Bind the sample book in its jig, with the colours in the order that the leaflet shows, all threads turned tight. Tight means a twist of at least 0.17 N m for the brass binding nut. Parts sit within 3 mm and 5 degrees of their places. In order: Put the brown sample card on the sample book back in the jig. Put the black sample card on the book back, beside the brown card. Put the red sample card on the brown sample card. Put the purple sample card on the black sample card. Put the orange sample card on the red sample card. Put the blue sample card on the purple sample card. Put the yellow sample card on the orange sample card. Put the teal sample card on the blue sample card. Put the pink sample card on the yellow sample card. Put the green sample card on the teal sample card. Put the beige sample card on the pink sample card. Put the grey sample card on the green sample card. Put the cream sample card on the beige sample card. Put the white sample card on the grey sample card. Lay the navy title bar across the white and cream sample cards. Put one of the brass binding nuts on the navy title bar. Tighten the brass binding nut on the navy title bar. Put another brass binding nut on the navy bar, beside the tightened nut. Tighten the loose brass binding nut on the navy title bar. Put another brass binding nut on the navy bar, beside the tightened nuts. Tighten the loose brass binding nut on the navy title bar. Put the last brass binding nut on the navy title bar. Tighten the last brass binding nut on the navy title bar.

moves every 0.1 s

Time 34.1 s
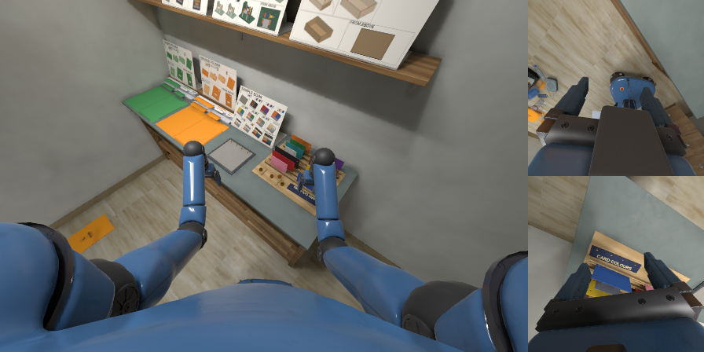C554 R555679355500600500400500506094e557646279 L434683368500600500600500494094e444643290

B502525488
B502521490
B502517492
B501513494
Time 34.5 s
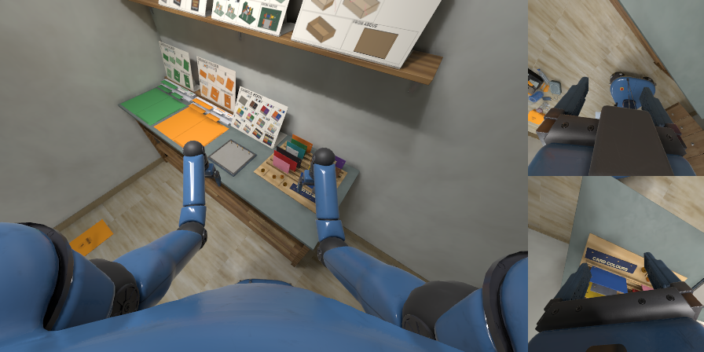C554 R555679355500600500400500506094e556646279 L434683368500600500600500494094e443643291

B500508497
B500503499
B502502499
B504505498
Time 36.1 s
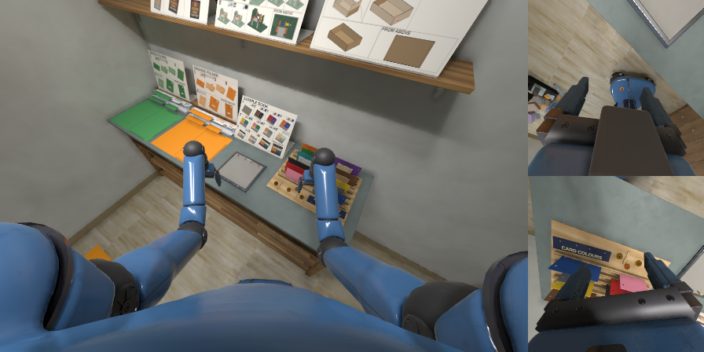C554 R555679355500600500400500506094e555646279 L434683368500600500600500494094e442643291

B532547484
B533548484
B533550483
B534552482
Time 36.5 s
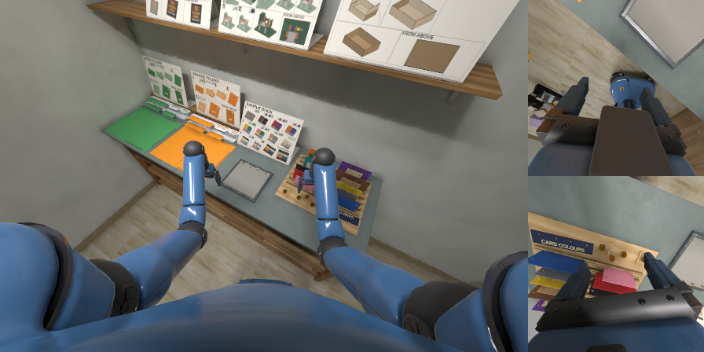C554 R555679355500600500400500506094e557646277 L434683368500600500600500494094e444643288

B535552482
B536552483
B536553483
B536553482
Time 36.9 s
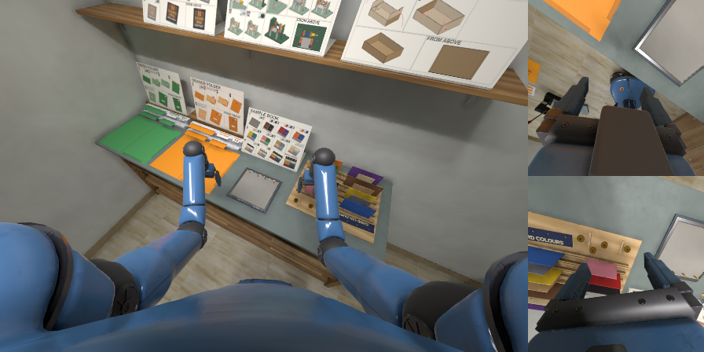C554 R555679355500600500400500506094e558646277 L434683368500600500600500494094e445643288

B535552482
B534551483
B534550483
B533549483
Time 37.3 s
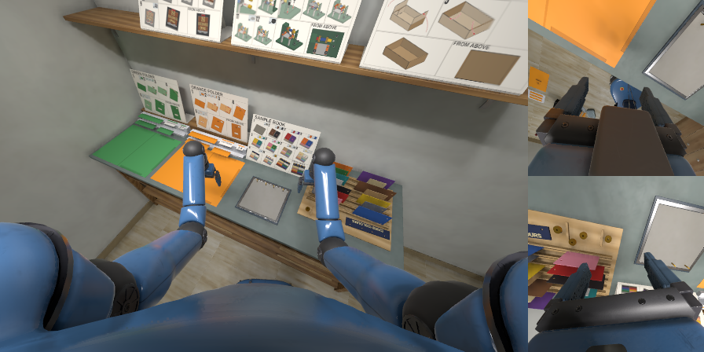C554 R555679355500600500400500506094e558646277 L434683368500600500600500494094e445643289

B532548484
B531546485
B529543486
B527540487
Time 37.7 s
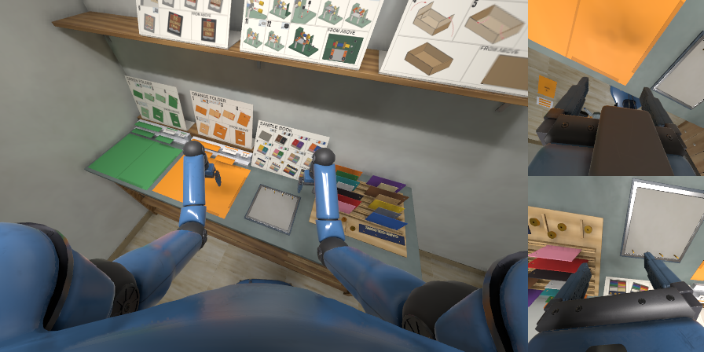C554 R555679355500600500400500506094e556646278 L434683368500600500600500494094e443643290

B526538487
B524535488
B521532489
B519529490
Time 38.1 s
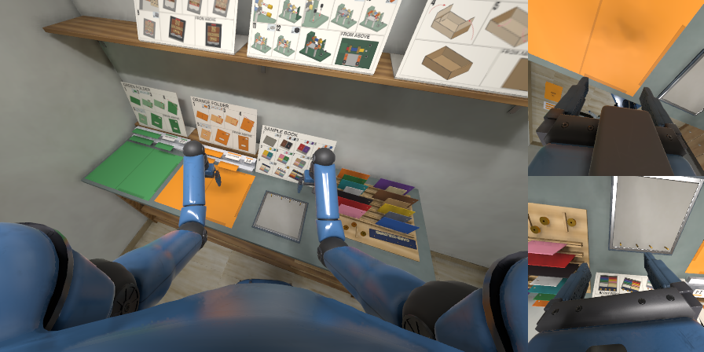C554 R555679355500600500400500506094e557646278 L434683368500600500600500494094e444643289

B517526492
B514522493
B511518494
B509514495
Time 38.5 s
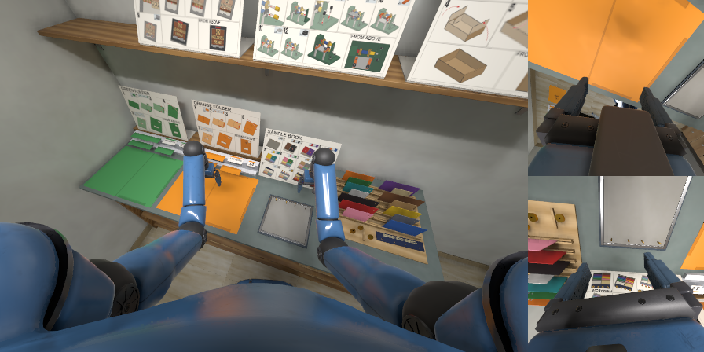C554 R555679355500600500400500506094e556646278 L434683368500600500600500494094e444643290

B507510497
B504506498
hold
hold
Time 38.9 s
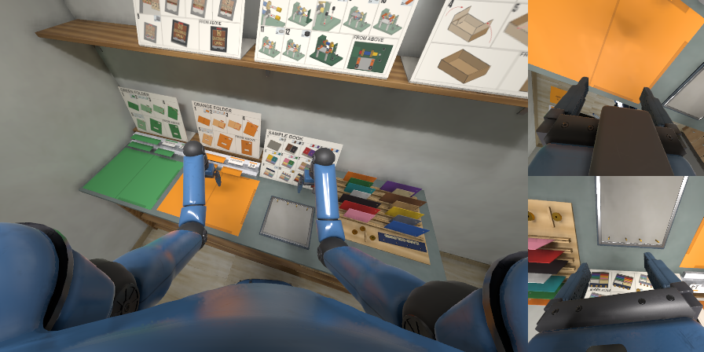C554 R555679355500600500400500506094e555646278 L434683368500600500600500494094e443643290

R504500500500499500500 L504498499
R522501506499494497500 L522497501501502500500
R540503512498488494500 L541495504501505500500
R549503515497485494500 L549495505501506500500
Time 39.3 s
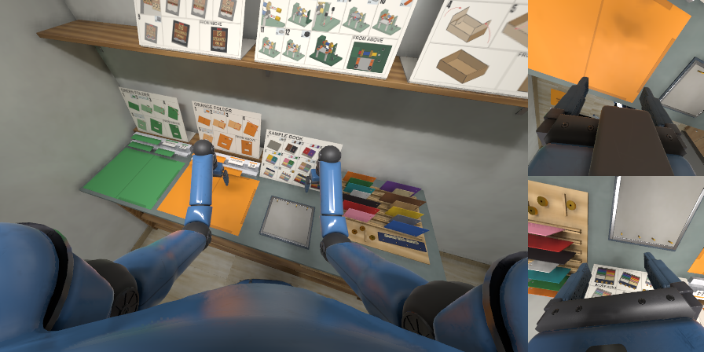C554 R565680358505600499400505496094e558645282 L444682369500600501600500490094e446643291

R551501514497485494500 L551494505501505500500
R550497512496485493500 L550494504501505500500
R549494510495485493500 L549493503501506500500
R548491507495485494500 L548493502501506499500
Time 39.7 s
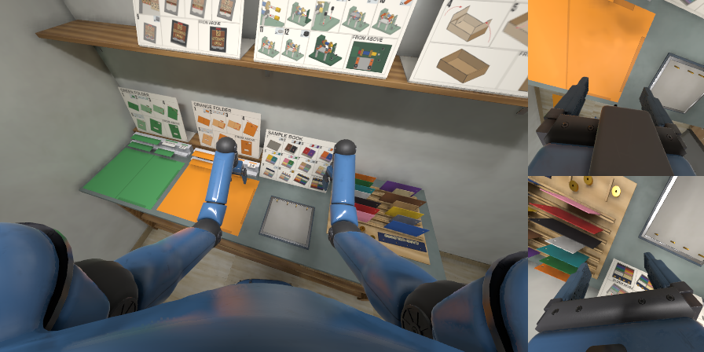C554 R589679363516599494406513470094e564639290 L468679371500600503598501481094e454642293

R548488505495485494460 L548493502501505499500
R547486504494485494460 L549492503501505499500
R546484503493485494460 L550492503501506499500
R546482502492486494460 L550492502501506500500
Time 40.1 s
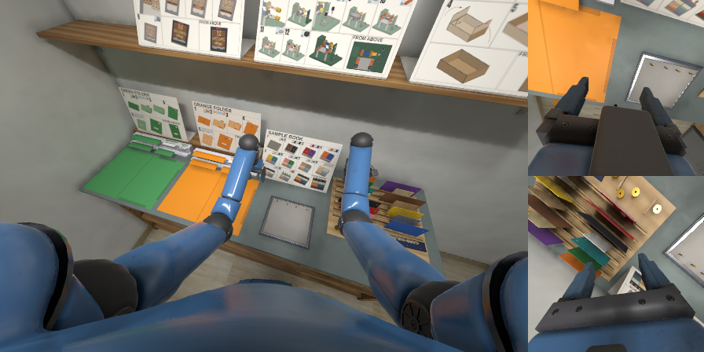C554 R610673365526596488417516447068e571634296 L491676372501600504596501472094e464638296

R545480501492486494460 L549492501501505500500
R544479500492486495461 L549491500501505499500
R544478499492486495500 L548490499501506499500
R544478499492486494500 L548490499502506500500
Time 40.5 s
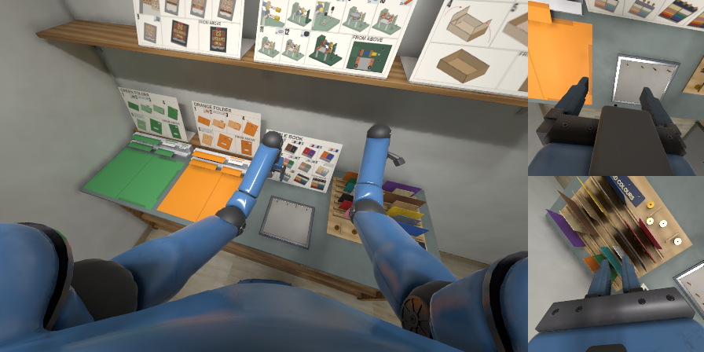C554 R630663365536592483431514429022e579626301 L512672372501600505593501464094e474633299

R544478499492486494500 L549490500502505500500
R544479499492486495500 L549490499501505499500
R544481499492486495500 L549490499501506499500
R544482499491486494500 L549490498502506499500
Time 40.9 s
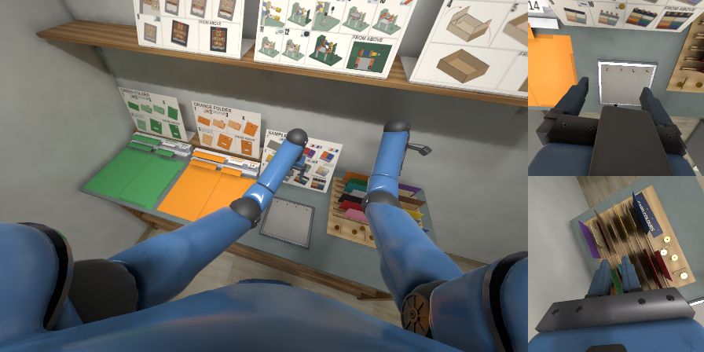C554 R648656365546587481447509416022e587619305 L532668371502600507591502458094e486624302

R543482500491486494500 L546490498502505499500
R543482500492486494500 L528494499
R540484501493487494500
R524490501495492496500
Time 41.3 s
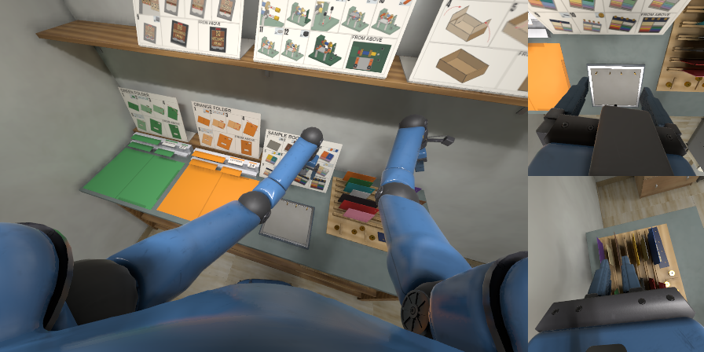C554 R668648365558579480468500405022e593611307 L544666371502600509589502454094e493617304

hold
hold
hold
hold
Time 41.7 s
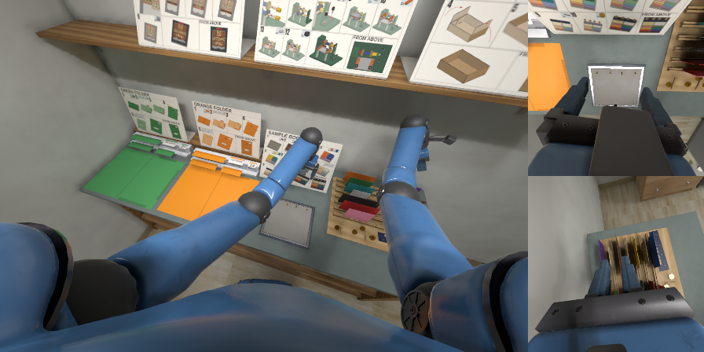C554 R669647365559579481469500405022e595610307 L544666371503600509589502454094e494617304

L501499499
hold
L501499499
hold
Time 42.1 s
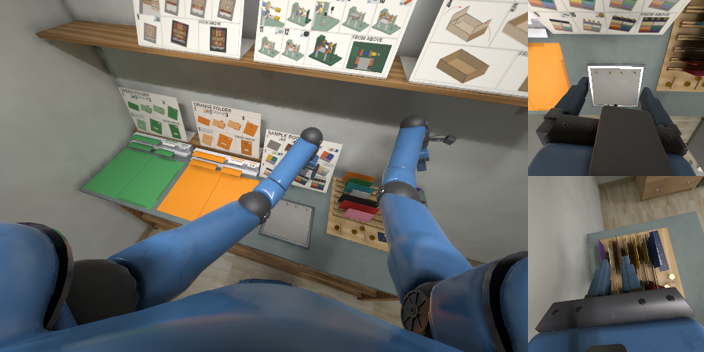C554 R669648365559579481469500405022e594610307 L545665371503600509589502454094e493617304

hold
hold
hold
R500501499 L500501500
R500505499e500507499 L500505500e500504501
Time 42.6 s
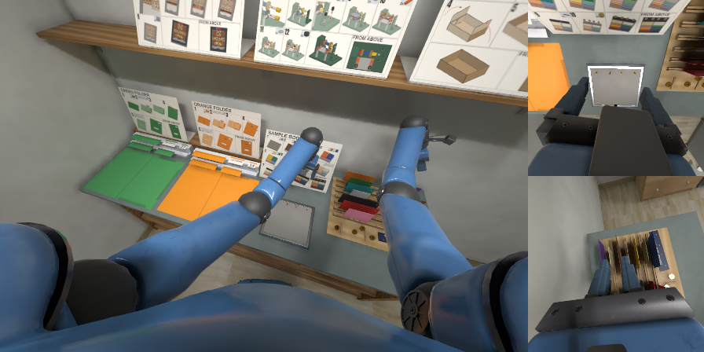C554 R669648365559579481469500405022e594610307 L545666371503600509589502454094e494617304

R500510500e500512499 L500510499e500511500
R500516500e500517500 L500516499e500517500
R500520500e500520500 L500520500e500519500
R500525500e500522499 L500525500e500520500
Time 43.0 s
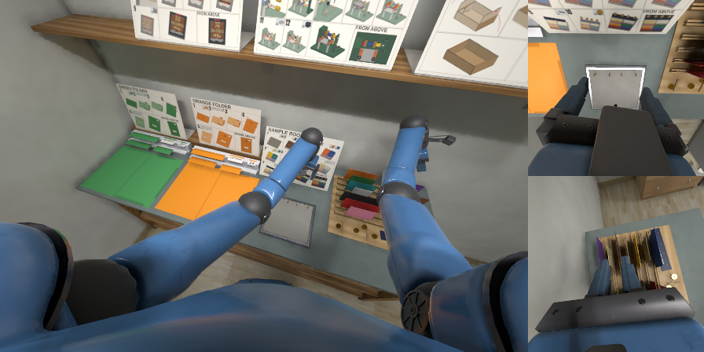C554 R669648365559579481469500405022e594611307 L545666371503600509589502454094e494617304

R500524500e500521499 L500524500e500520500
R500520500e500520500 L500521500e500519500
R500518500e500520500 L500518500e500519500
R500519500e500521500 L499519499e500520500
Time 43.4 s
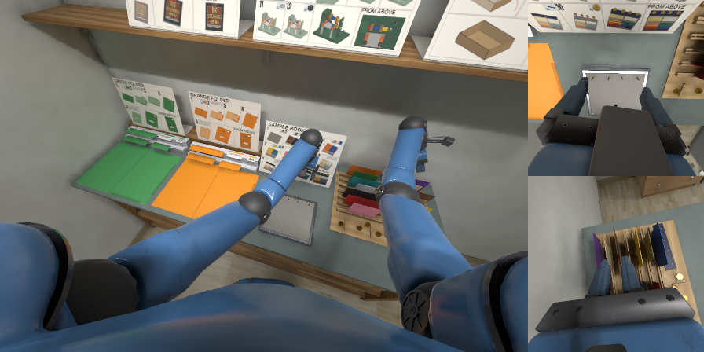C554 R669649365559579481469500405022e594611307 L545667371503600509589502454094e493617304

R500520500e500521499 L499520499e500520500
R500518500e500520499 L500519500e500519500
R500519500e500520499 L500519500e500519501
R500520500e500521499 L500519500e500519500
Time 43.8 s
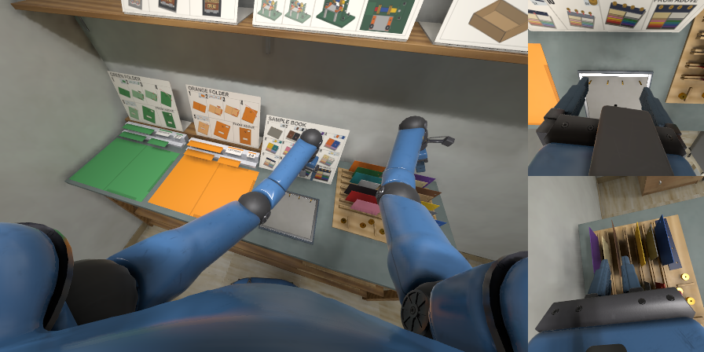C554 R669649365559579481469500405022e594611307 L545667371503600509589502454094e493617304

R500520500e500521499 L500520499e500520500
R500519499e500521499 L500519499e500520500
R500518499e500520500 L500519500e500519500
R500519500e500520500 L500519500e500519501
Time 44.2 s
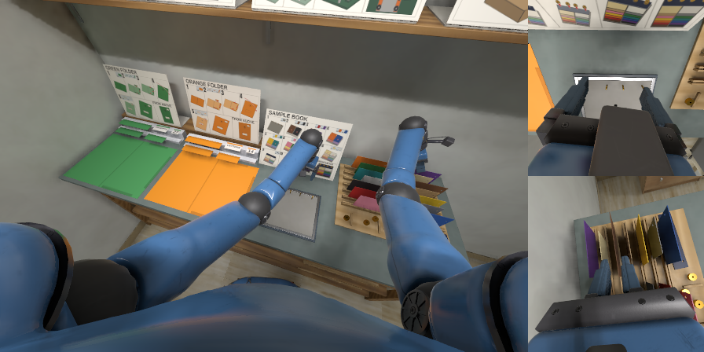C554 R669649365559579481469500405022e594611307 L545667371503600509589502454094e494617304

R500520500e500521500 L499520500e500520500
R499519500e500521500 L499519500e500520500
R499518500e500520500 L500518500e500519500
R500516500e500520500 L500516499e501519500
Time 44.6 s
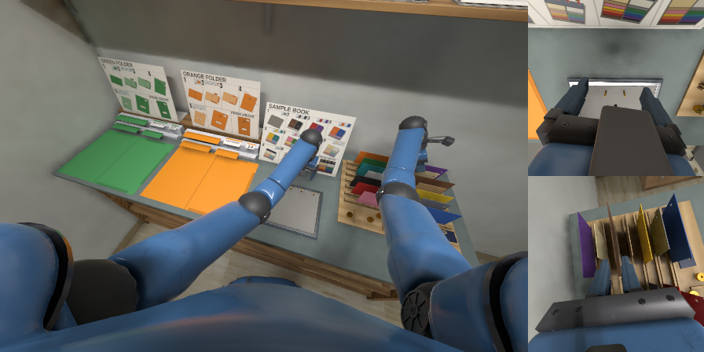C554 R669649365559579481469500405022e594611307 L545667371503600509589502454094e493617304

R500511500e501517500 L500511499e501517501
R500505499e500510500 L500506500e501509501
L500501500
hold
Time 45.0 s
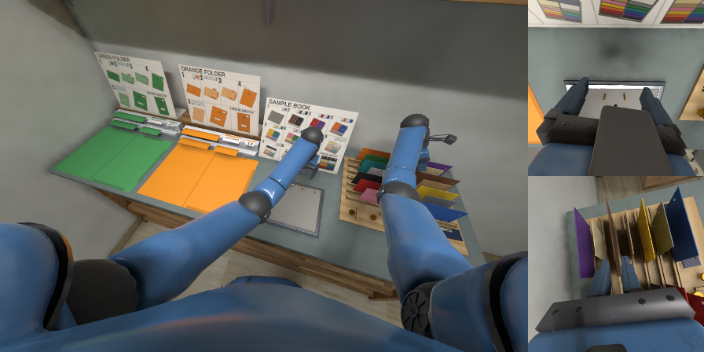C554 R669647365559579481469500405022e594610307 L545665371503600509589502454094e494617304

hold
hold
R500501500 L500502500
R500506501499499497500 L499511500
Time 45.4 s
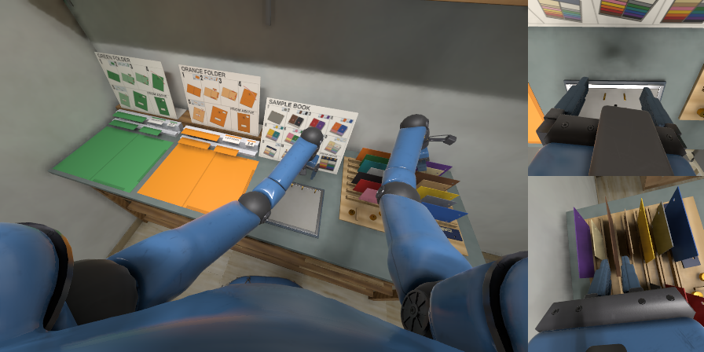C554 R669647365559579481469500405022e594611307 L545665371503600509589502454094e494617304

R501510502498499494500 L498519500500501500500
R500508502499500495500 L498514500
L499504501500500500500
L500500500
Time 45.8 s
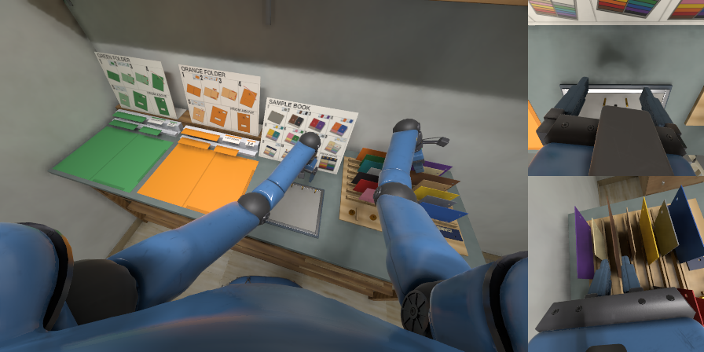C554 R669651365563575480469500405022e593612307 L544671371503600508588502453094e493618303

hold
R500501499
R500509499
R500518499
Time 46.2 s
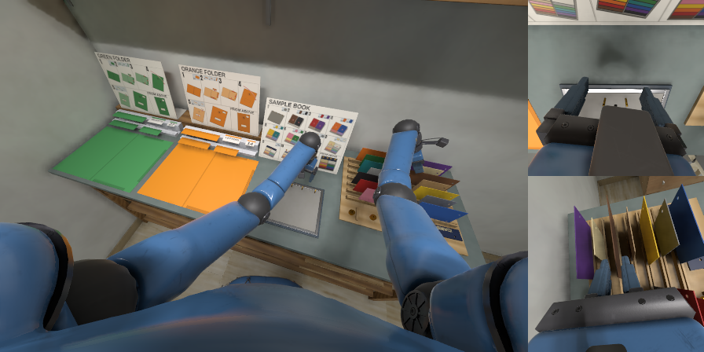C554 R669651365564575480469501405022e593612307 L544671371503600508588502453094e493618304

R501522498499501500500
R501520499
R500512499
hold
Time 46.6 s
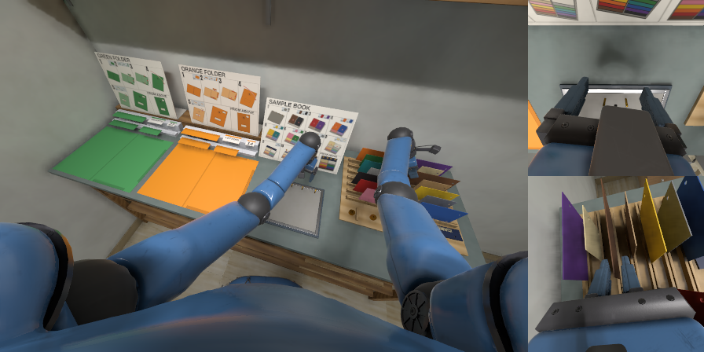C554 R669660365563574478468499405022e593611308 L544671371503600508588502453094e493618303

hold
R500499500500500500478
hold
hold
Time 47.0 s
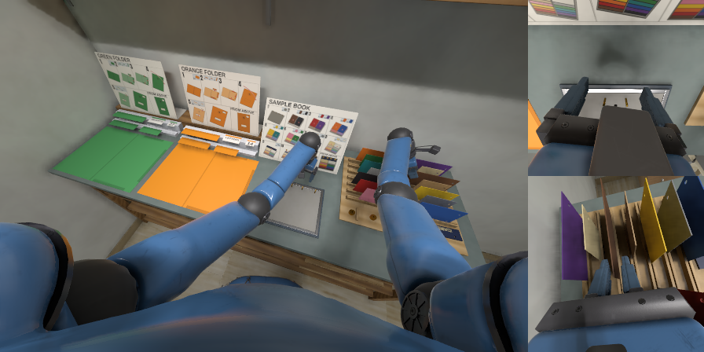C554 R669660365563574478468499405020e593611308 L544671371503600508588502453094e493618304

hold
hold
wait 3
R499499500500500500500
R499497500
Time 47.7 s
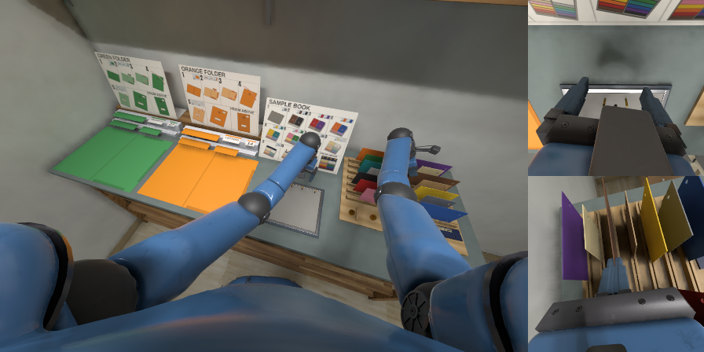C554 R669660365563574479468500405001e593611307 L544671371503600508588502453094e493618303

R500487500
R500476500501500499500
R497472499506499494500
R493472498510497489500
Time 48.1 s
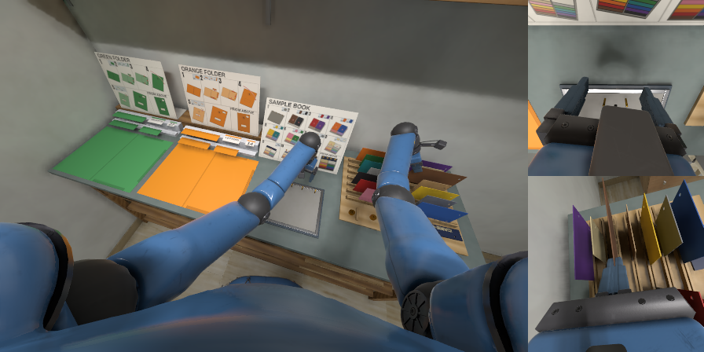C554 R669652365566573482469505405001e591615305 L544671371503600508588502453094e493618303

R489473496513496487500
R486471495516495487500
R481472494518493488500
R476475494518491489500
